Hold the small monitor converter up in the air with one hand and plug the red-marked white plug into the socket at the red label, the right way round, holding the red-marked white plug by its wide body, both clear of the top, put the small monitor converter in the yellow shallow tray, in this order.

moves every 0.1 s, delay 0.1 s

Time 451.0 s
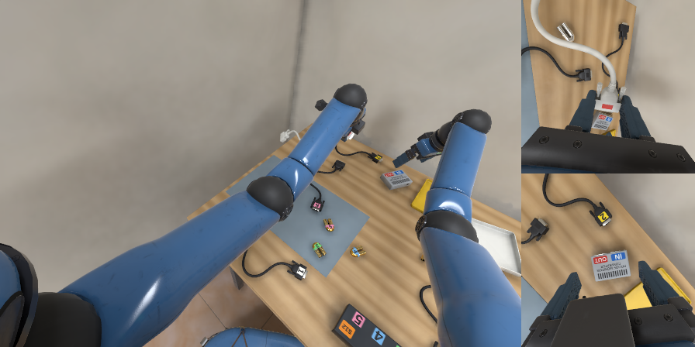C549 R631645390492594533597500525094e597610304 L574623402533582547563444553039e505597316

R500505500
R500513500
R500523500
R500530502500499500500
R500531502
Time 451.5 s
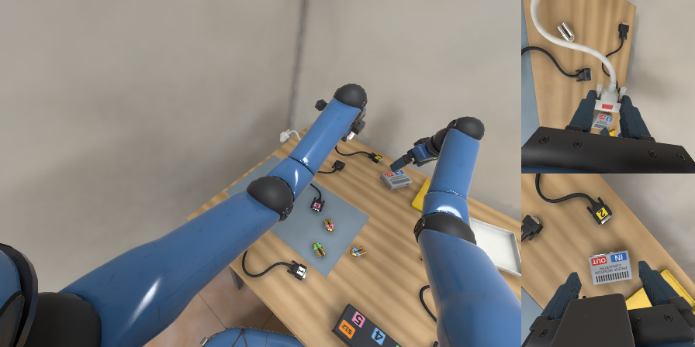C549 R631652390491594533597500525094e596611303 L574623402533582547563444553039e505597316

R500528503
R499523502
R499518502
R499515501
R499512501
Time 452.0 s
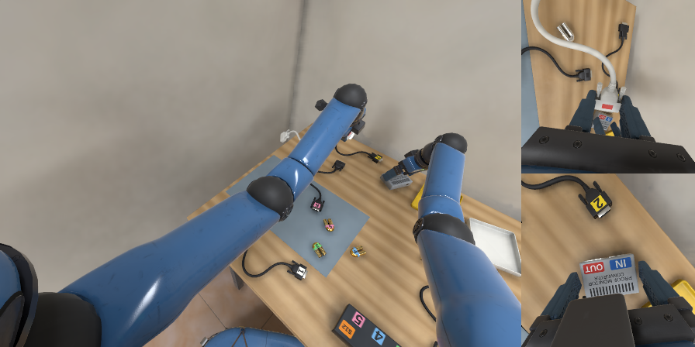C549 R631666391491594533597500526094e596612303 L574623402533582547563444553039e505597316

R500509501
R501507501
R502504501
L501500500
hold
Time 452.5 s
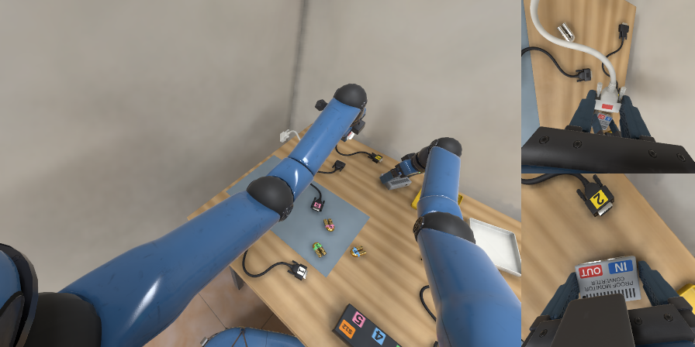C549 R631670392490594533597501526094e596611304 L574623402533582547563444553039e505597316

hold
hold
hold
hold
hold
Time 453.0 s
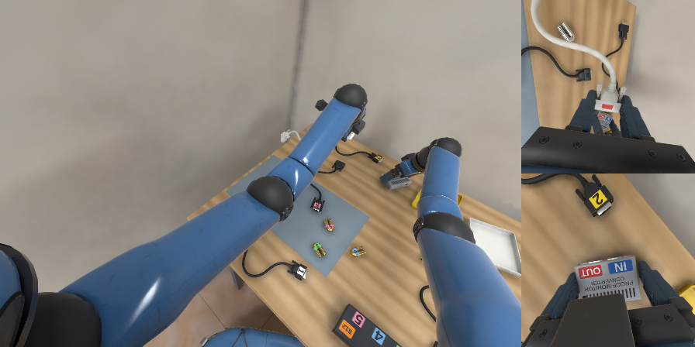C549 R631670392491594533597500526094e596611303 L575623402533582547563444553039e505597316

hold
hold
hold
hold
hold
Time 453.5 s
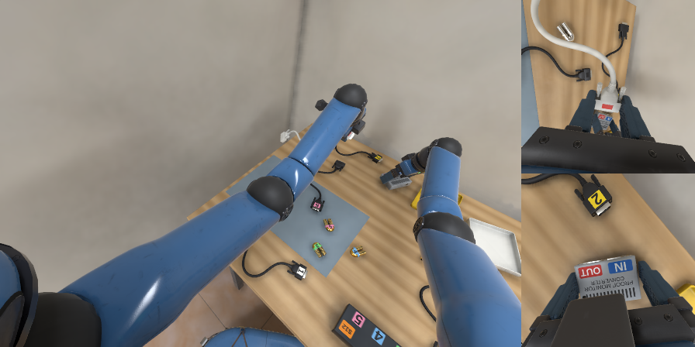C549 R631670392491594533597500526094e596611303 L574623402533582547563444553039e505597316

hold
R500500500500500500460
R500500500500500500460
R500500500500500500460
hold
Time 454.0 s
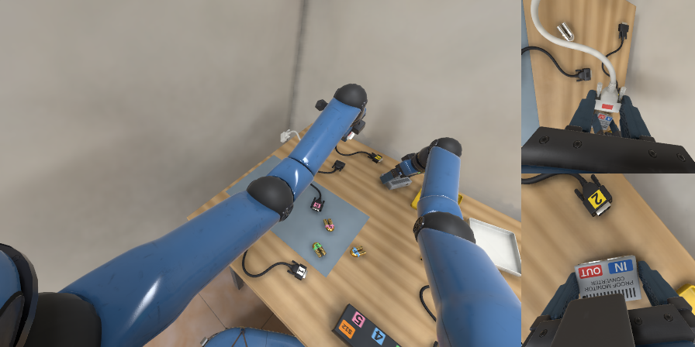C549 R631670392491594533597500526090e596611304 L574623402533582547563444553039e505597316

R500499500500500500490
R500496500500500500490 L499500500499500501500
R500490499500500500490 L499500499
R499480499 L499500498497500502500
R497472499501499499500 L500500497496500504500
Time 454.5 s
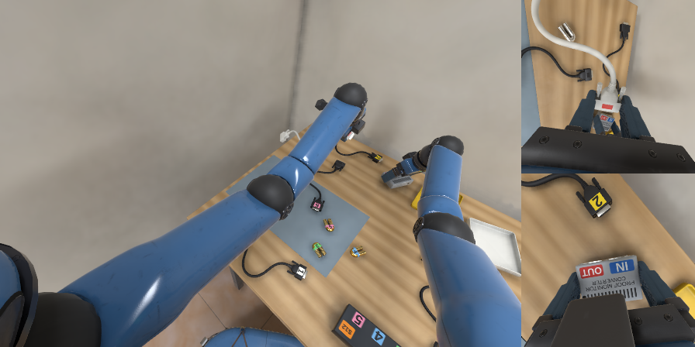C549 R631667392491594533597500526089e596611303 L574623402532583546564445554039e505596316

R492466500504496498500 L501500496496500504500
R486465500507494497500 L502502494496500503500
R478467500510491496500 L503502494498500502500
R471472499513488495500 L505502494499500501500
R468474499515486494500 L506502494
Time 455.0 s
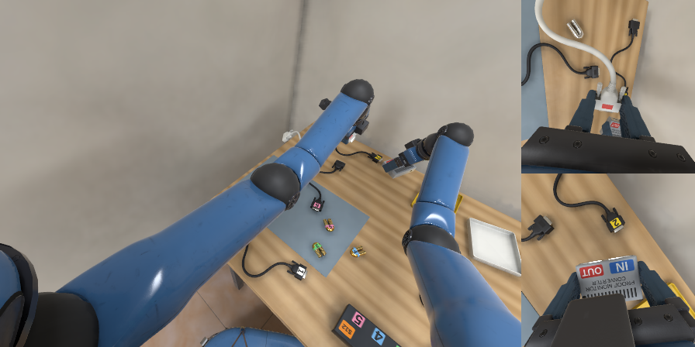C549 R623650392492590544593490536089e592619300 L576625400528587540567452557039e507588317

R466474499516485493500 L507502494
R465474498517484493500 L508502493
R465475498517484493500 L507502493
R467477499515486494500 L506503494
R471479499513488495500 L505502495
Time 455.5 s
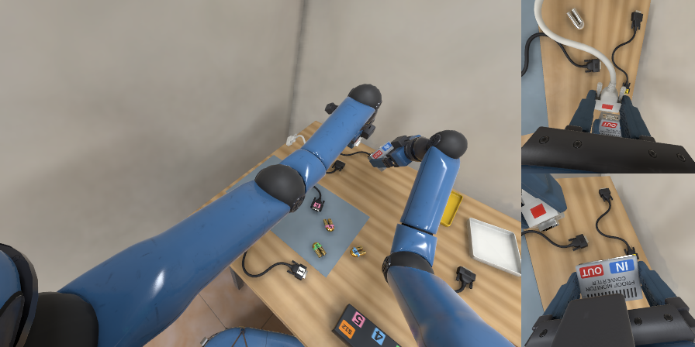C549 R604636391487574566576464554089e583633291 L580626396528587540567453558039e509588316

R479484499510491496500 L504501497
R486489499507494497500 L503501498
R492494499
R497497500501499500500
R500499500 L500499499
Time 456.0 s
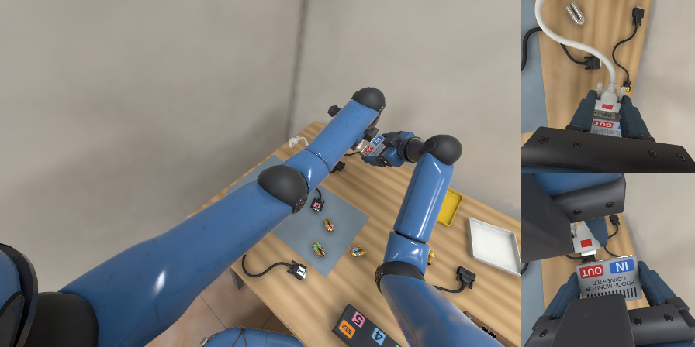C549 R596630391483565574567453557089e579637287 L581627395528587540567453558039e510587315

hold
hold
R500499499
hold
L499498499
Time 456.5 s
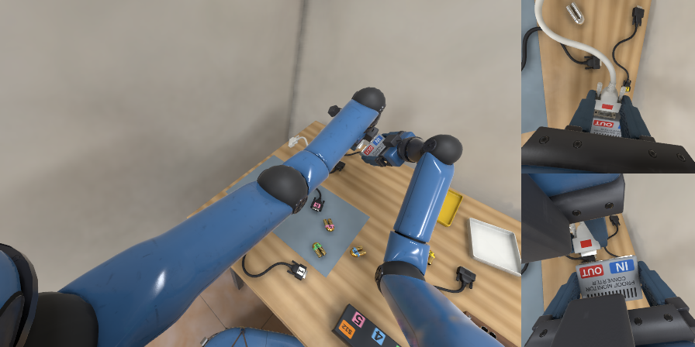C549 R596630391482565574567453557089e579637287 L582627395528587540567453558039e510587315

hold
hold
hold
hold
hold
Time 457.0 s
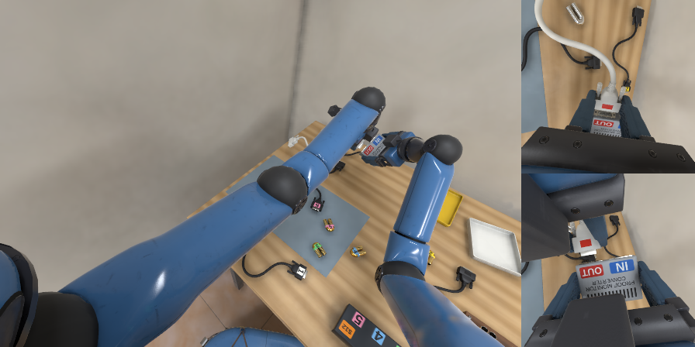C549 R596630391482565574567453557089e579637287 L581627395528587540567453558039e510588314

hold
hold
hold
hold
hold
hold
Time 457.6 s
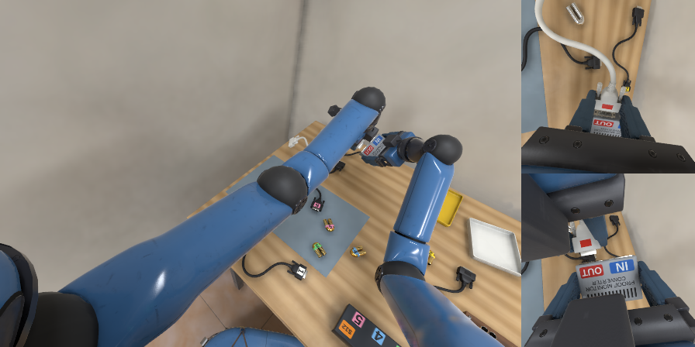C549 R596630391482565574567453557089e579637287 L581627395528587540567453558039e510588315

hold
L502501498
L504502497
L503501497
L502500498
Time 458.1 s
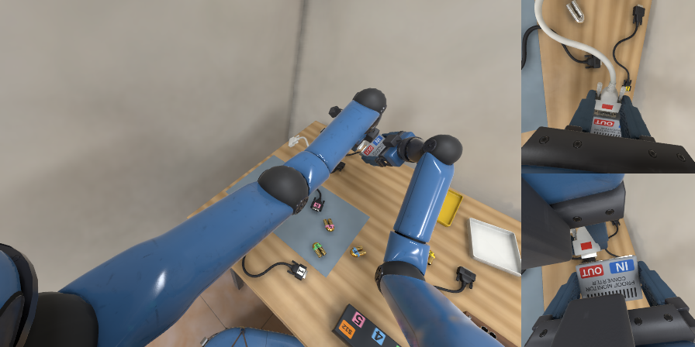C549 R596630391482565574567453557089e579637287 L582628394528587540567453558039e511587314

L502500498
L502500498
hold
L501500498
R499498499501500500500 L502500497
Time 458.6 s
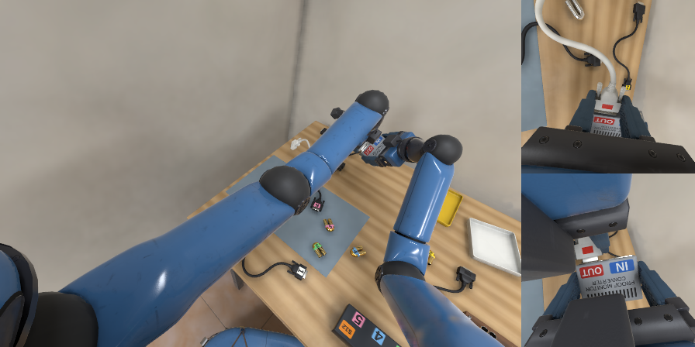C549 R596630391482565574567453558089e579637287 L584628394528587540567453558039e511587314

L503501496499501500500
L504502496499501499500
L505502496
L505502495499500499500
L506502494
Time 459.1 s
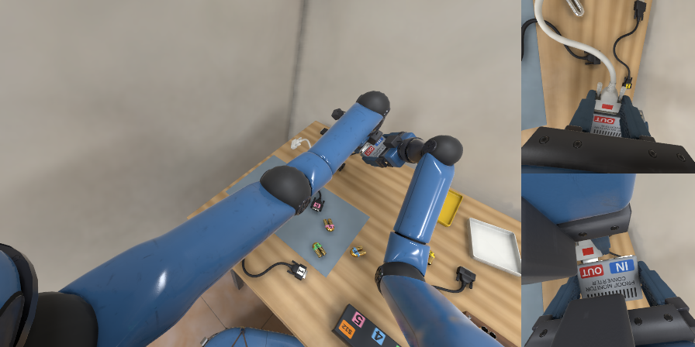C549 R596630390483565574567453557089e579637287 L585629393528587540567453558039e512586314

L506503494498501499500
L507503493498501498500
L508503492
L508504492498501498500
L509504491
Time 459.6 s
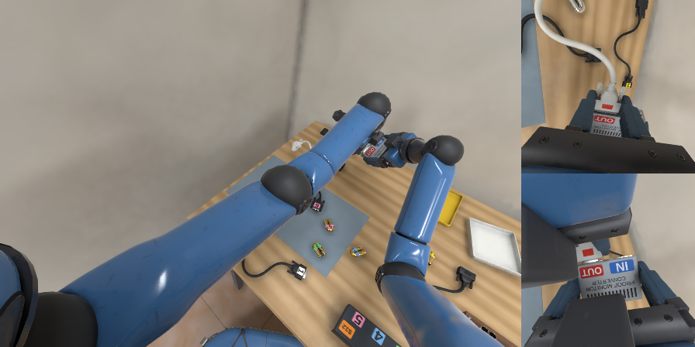C549 R597630390484566573567453557090e579637287 L586629392529588539566452559039e512586313

L509504491498502498500
hold
L508503492
hold
hold
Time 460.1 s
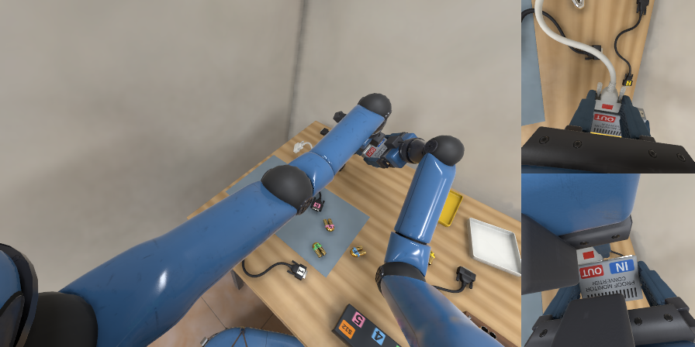C549 R598630390484566573567452557090e579637287 L587630392530588538565452559039e512585313

L504501494499501499500
L502500496499501500500
L501500497500501501500
L500499498
L499499499500501501500
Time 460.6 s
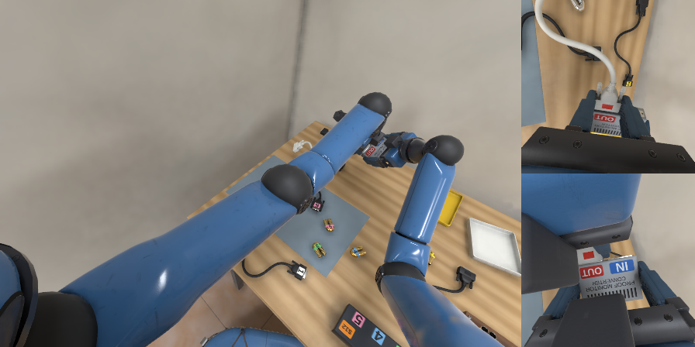C549 R597630390483566574567453557090e579637287 L586629392529588539566453558039e512585313

L498499501501501501500
L497498502501500501500
L496498502501500501500
L496498502501500501500
hold
